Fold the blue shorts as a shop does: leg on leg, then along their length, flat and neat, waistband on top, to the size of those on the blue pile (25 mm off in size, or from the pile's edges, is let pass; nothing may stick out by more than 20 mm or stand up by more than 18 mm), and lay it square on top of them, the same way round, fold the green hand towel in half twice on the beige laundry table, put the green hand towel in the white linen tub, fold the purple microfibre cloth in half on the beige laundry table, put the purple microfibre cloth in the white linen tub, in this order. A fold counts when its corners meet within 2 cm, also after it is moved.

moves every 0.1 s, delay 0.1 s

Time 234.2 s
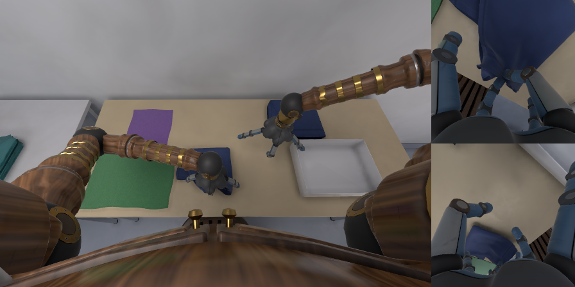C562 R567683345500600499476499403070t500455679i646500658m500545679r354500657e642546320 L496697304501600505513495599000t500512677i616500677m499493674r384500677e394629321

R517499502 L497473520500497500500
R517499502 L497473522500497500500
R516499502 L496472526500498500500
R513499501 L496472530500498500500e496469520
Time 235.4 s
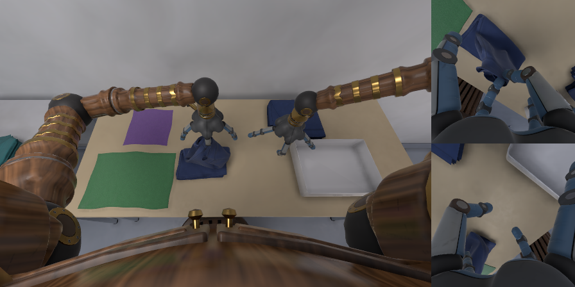C562 R578683347500600499476499403070t500455679i646500658m500545679r354500657e648544312 L493665348500600501501499600000t500512677i616500677m500493674r384500677e390605335

L496495543498498500500
L495498543498498500500
R499499499 L495499542498498499500
L495499540497498499500
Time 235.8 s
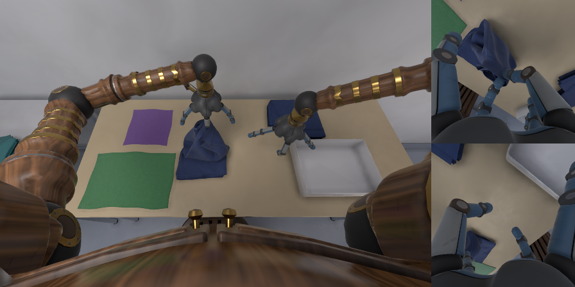C562 R578683347500600499476499403070t500455679i646500658m500545679r354500657e647544312 L492663367500600496498504600000t500512677i616500677m500493674r384500677e392601338

L495499538497498500500
L496502536498498500500e514491510
L496505533498499500500
L496508531498499500500
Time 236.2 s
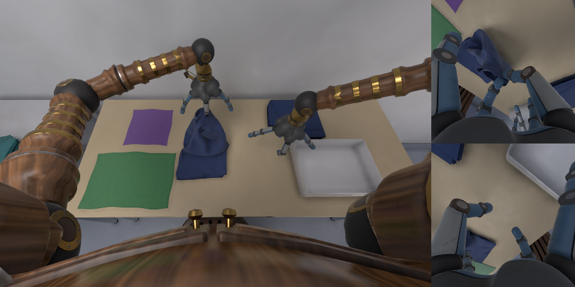C562 R578683347500600499476499403070t500455679i646500658m500545679r354500657e647543311 L490664384500600491495509599000t500512677i616500677m500493674r384500677e397598341

L497511528498499499500
L497511524499499499500
L497510520499500500500
L498505511500500500500
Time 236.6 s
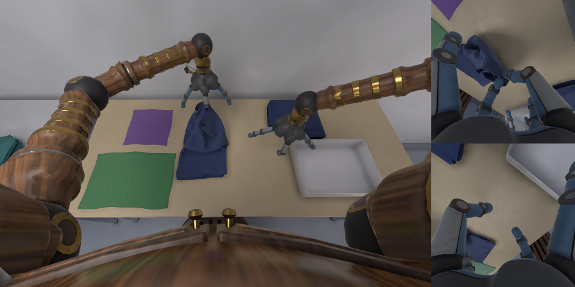C562 R578683347500600499476499403070t500455679i646500658m500545679r354500657e647543311 L490669396501599486494514599000t500512677i616500677m500493674r384500677e403597344

L498501503
hold
hold
hold
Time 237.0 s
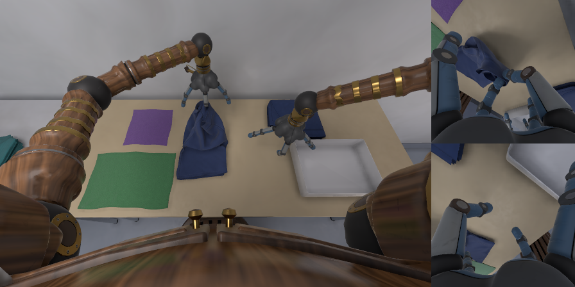C562 R578683346500600499476499403070t500455679i646500658m500545679r354500657e647543311 L489670398501599486494514599000t500512677i616500677m500493674r384500677e405598344

hold
hold
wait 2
L499504503501500500500
L498510509502500500500
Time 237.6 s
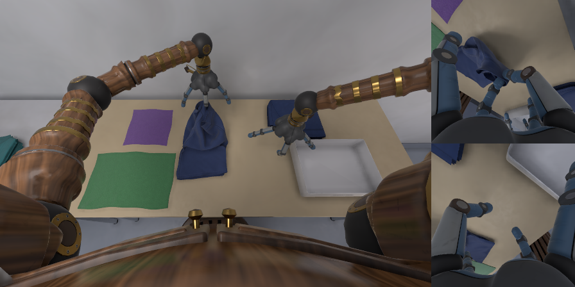C562 R578683347500600499476499403070t500455679i646500658m500545679r354500657e647543311 L489670399501599487494514599000t500512677i616500677m500493674r384500677e405598344

L498515513502500500500
L498517514503500500500e511502503
L498520515504500500500e510503502
L497521517504500500500e512505502
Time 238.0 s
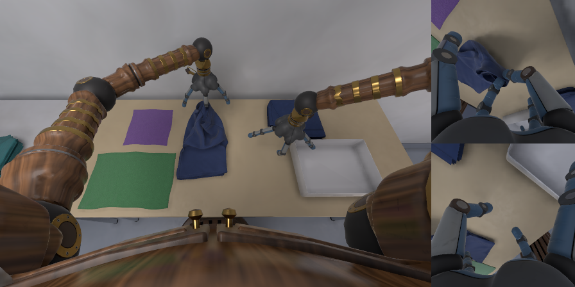C562 R578684347500600499476499403070t500455679i646500658m500545679r354500657e647544311 L489678405501599490494510599000t500512677i616500677m500493674r384500677e408599345

L497524517504500500500e514508501
L498526517505500500500e514509500
L498528516505500500500e514509500
L498529515505500500500
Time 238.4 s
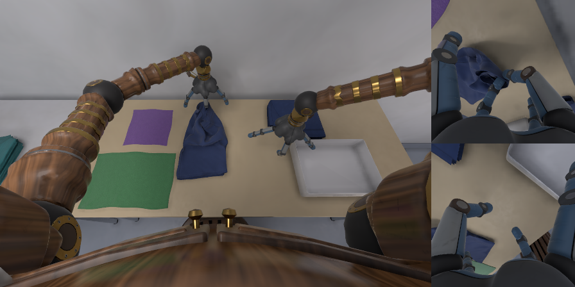C562 R578684347500600499476499403070t500455679i646500658m500545679r354500657e647543311 L488690413501600495494505600000t500512677i616500677m500493674r384500677e413602345

L498529515506500500500
L497529514505499500500
L498528512505500500500
L498526511505500500500
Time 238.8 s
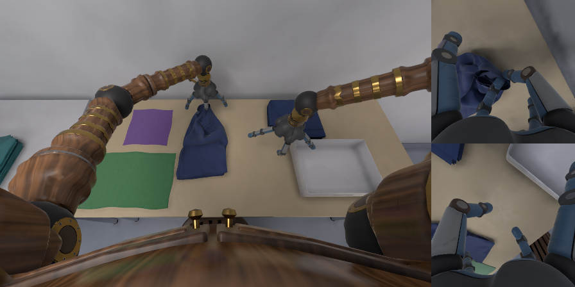C562 R578683347500600499476499403070t500455679i646500658m500545679r354500657e647543311 L488703421501600501494499600000t500512677i616500677m500493674r384500677e419607344

L498525509505500501500
L499523507505500501500
L499519506504500500500
L499515503503500500500
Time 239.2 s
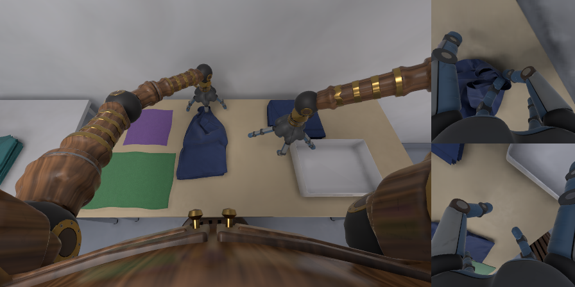C562 R578683346500600499476499403070t500455679i646500658m500545679r354500657e647543311 L488714425500600506494494600000t500512677i616500677m500493674r384500677e424611343

L498508501
hold
hold
hold
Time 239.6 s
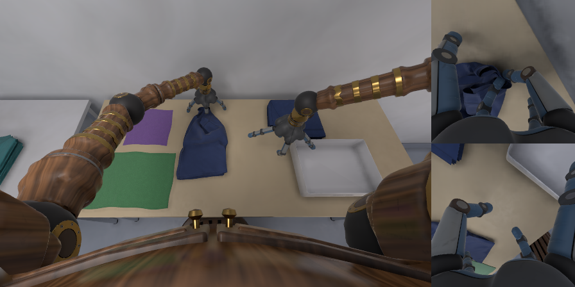C562 R578683347500600499476499403070t500455679i646500658m500545679r354500657e647543311 L487718426499600508494492599000t500512677i616500677m500493674r384500677e426613342

hold
hold
hold
L499498499
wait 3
Lt500478485i503500499m500527479r497500499
Lt500489492i514500492m500513491r486500492
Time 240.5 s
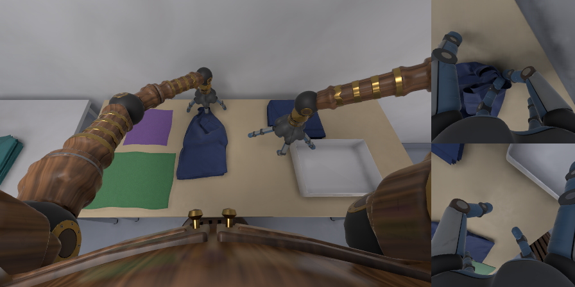C562 R578683347500600499476499403070t500455679i646500658m500545679r354500657e647543311 L488717426500600508494492599000t500512677i616500677m500493674r384500677e426613342

Lt500502500i520500488m500495502r483500490
Lt500507502i525500483m500488505r480500487
Lt500507502i518500487m500486506r481500486
Lt500505502m501488505r487500490
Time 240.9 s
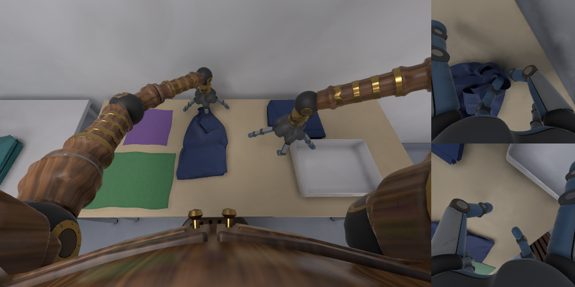C562 R578683347500600499476499403070t500455679i646500658m500545679r354500657e647543311 L487717426500600508494492599011t500517678i640500662m500486676r364500665e426613342

Lt500504500m501488503
Lt500502500
L499499499t500504500m500490501
L499499500
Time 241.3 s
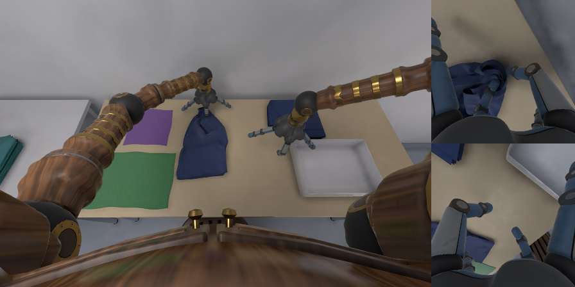C562 R578683347500600499476499403070t500455679i646500658m500545679r354500657e647543311 L487717426500600508494492599028t500522679i646500658m501475680r354500658e426613342

L500498500t500505500m499492500
L500498500
Lt500505500m499493500
L499499499
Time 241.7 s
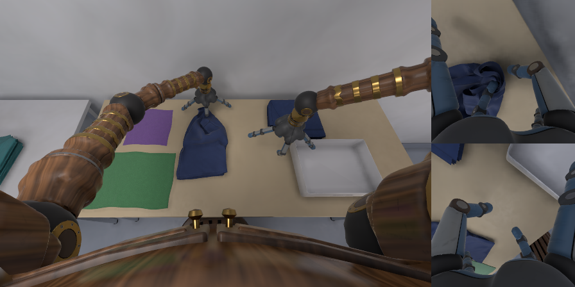C562 R578683347500600499476499403070t500455679i646500658m500545679r354500657e647543311 L488717427499600508494492599040t500527679i646500658m500468679r354500658e427613342

L499494499m500497500e502495502
L498485498e496492503
L496477497t500497499i499500500m500504499r501500501e490491502
L494474496t500501500i500500499m500502500r499500500e488490503
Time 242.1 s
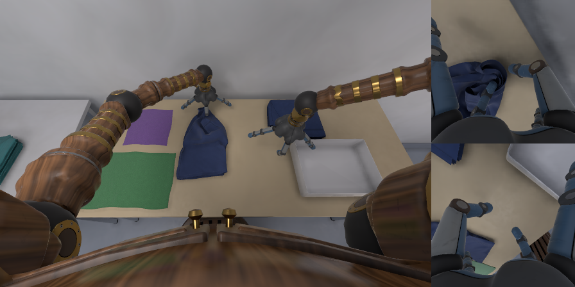C562 R578683346500600499476499403070t500455679i646500658m500545679r354500657e647543311 L487713427500600509494491599045t500530679i646500658m500465679r354500658e425611343

L492473496500499500500t500498499i501500500m500503499r500500501
L490474495500498499500t500494497i498500502m500509496r504500503
L486477493500497499500t500499500i501500500m500501500r501500500
L480478492499497499500t500498499i498500502m500504498r501500501
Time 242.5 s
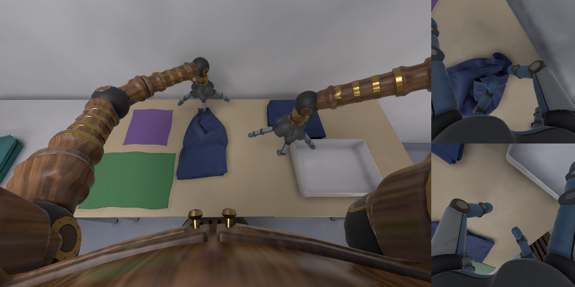C562 R578683347500600499476499403070t500455679i646500658m500545679r354500657e647543311 L484702425500600510492490599034t500525677i644500659m500472677r357500660e416607343

L475481490499497499500t500505502i501500499m500497502r497500498
L472484489500497500500m500498502
L472488490500497500500
L475491491e481496494
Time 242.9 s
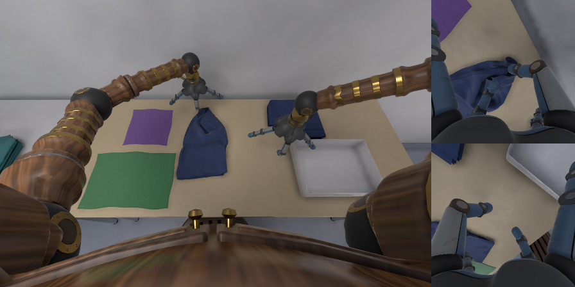C562 R578683347500600499476499403070t500455679i646500658m500545679r354500657e648543311 L473694422500599510487490599041t500530679i645500658m500469679r354500657e403605340

L482495492499499500500
L492498496499499500500
hold
hold
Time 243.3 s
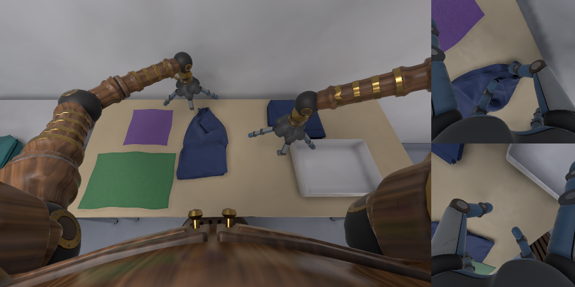C562 R579683347500600499476499403070t500455679i646500658m500545679r354500657e648543311 L467692420500600509485491598041t500530679i646500658m500469679r354500658e396605338

hold
L504500495500502500500
L510501490499504500500m500501500
L515504487498505500500
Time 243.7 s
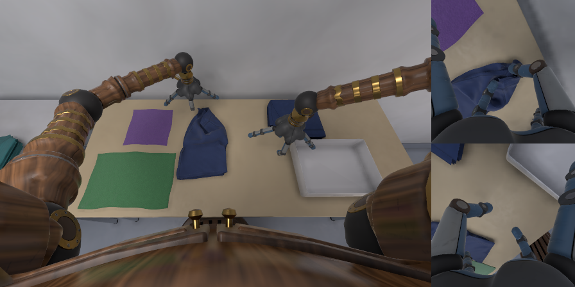C562 R579683347500600499476499403070t500455679i646500658m500545679r354500657e648543311 L469693418500600509487492599041t500530679i646500658m500469679r354500658e396605338

L518506486498506500500
L519508485498508500500
L519510484498509500500m500501500
L518513485498509500500t500499500
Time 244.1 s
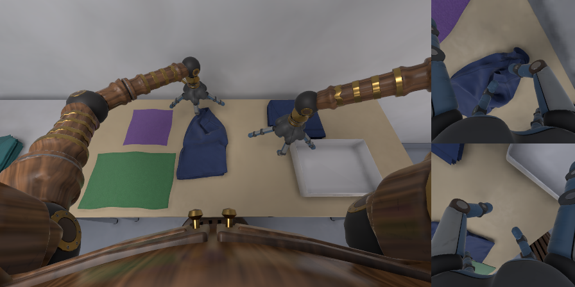C562 R579683347500600499476499403070t500455679i646500658m500545679r354500657e648543311 L477696412501600505498495600041t500530679i646500658m500470679r354500658e400606339

L517515486497509500500t500499500
L515516488497509500500t500497499i499500501m500505498r501500501
L512517490498508500500t500499500i501500500m500501500r501500500e516504504
L510518492499507500500
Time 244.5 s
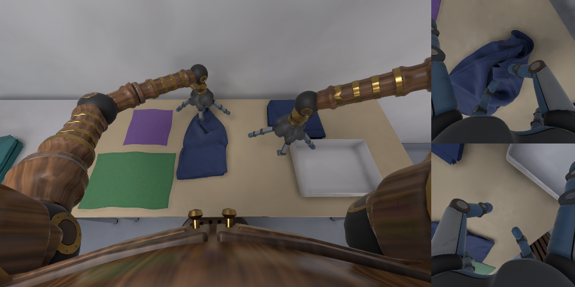C562 R578683347500600499476499403070t500455679i646500658m500545679r354500657e647543311 L484703407500600501512499599036t500528678i645500658m500473678r354500658e405609339

L508519494500505500500r499500499
L505521495500503500500r495500496
L504520495500503500500r495500496
L502517496500503500500
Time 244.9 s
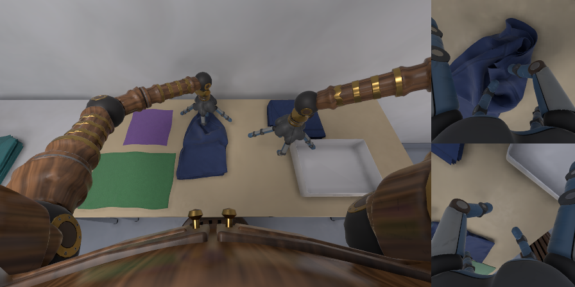C562 R578683347500600499476499403070t500455679i646500658m500545679r354500657e647543311 L488712405500600500519500598037t500529679i645500658m500472679r355500659e410612339

L501513498
L500507499
Lt500499500
hold
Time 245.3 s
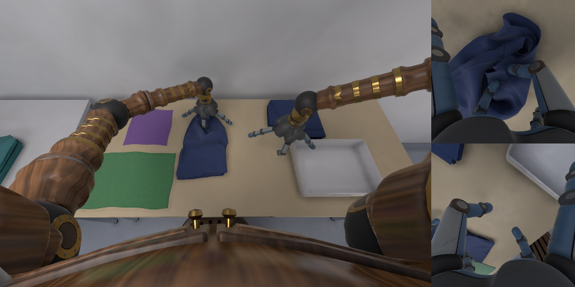C562 R578683347500600499476499403070t500455679i646500658m500545679r354500657e647543311 L488717404500600500521500598037t500528679i645500658m500472679r355500659e413615338

Lt500498500m500502500
L499500498500501500500t500496498i500500499m500507497r499500499
Lt500488494i497500502m500518491r502500502
Lt500482490i494500505m500526485r506500505
L499499499t500484491i494500505m500524486r509500507
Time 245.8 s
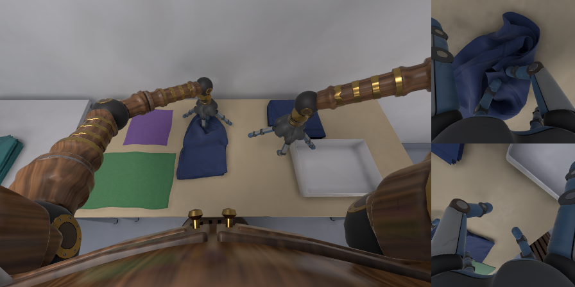C562 R578683347500600499476499403070t500455679i646500658m500545679r354500657e647543311 L488718404500600500522500598015t500519675i639500663m500484673r357500661e413615338

Lt500486492i495500504m500520487r509500507
Lt500488493i495500503m500517489r506500504
Lt500486492i495500503m500518487r502500502
Lt500483490i497500502m500520486
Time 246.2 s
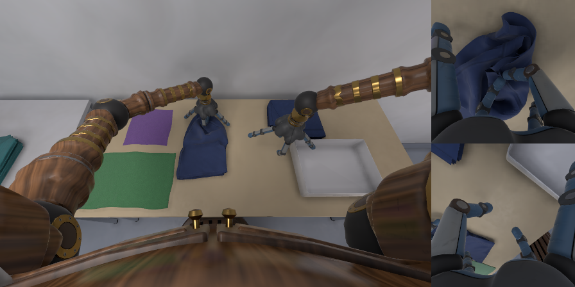C562 R578683347500600499476499403070t500455679i646500658m500545679r354500657e647543311 L488718404500600500522500598000t500513673i631500669m500494668r371500671e413615338

Lt500483491i493500504m500519489r499500499
Lt500485493m500516492r502500501
Lt500486493m500515492r504500502
Lt500485492i495500502r505500503
